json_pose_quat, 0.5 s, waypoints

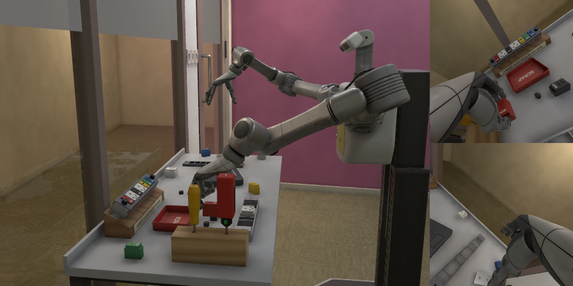R 633 -299 1095, 0 0 -100, 99 17 0, 104, tips 9 -10 133, 25 112 135, 7 113 135, -11 113 131. L 536 552 905, 1 1 -100, -100 -8 -1, 40, tips 14 -22 134, 26 -78 135, 7 -78 135, -11 -47 60. Base. Camera 324 1680 1325, 17 -96 -21, -99 -17 -2
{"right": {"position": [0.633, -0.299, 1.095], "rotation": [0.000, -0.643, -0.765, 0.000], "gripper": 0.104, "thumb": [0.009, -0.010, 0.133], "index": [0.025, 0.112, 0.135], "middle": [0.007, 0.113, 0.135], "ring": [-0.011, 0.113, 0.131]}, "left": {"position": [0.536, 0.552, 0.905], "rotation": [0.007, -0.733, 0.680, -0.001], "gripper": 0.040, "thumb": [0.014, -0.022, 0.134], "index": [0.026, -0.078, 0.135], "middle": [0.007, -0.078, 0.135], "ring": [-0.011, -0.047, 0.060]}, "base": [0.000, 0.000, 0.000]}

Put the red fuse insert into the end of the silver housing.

{"right": {"rotation": [0.000, -0.644, -0.765, -0.001]}, "left": {"position": [0.448, 0.526, 0.889], "rotation": [0.000, -0.706, 0.709, -0.002], "gripper": 0.025, "thumb": [0.015, -0.040, 0.131], "index": [0.025, -0.070, 0.134], "middle": [0.007, -0.070, 0.132], "ring": [-0.011, -0.046, 0.060]}}
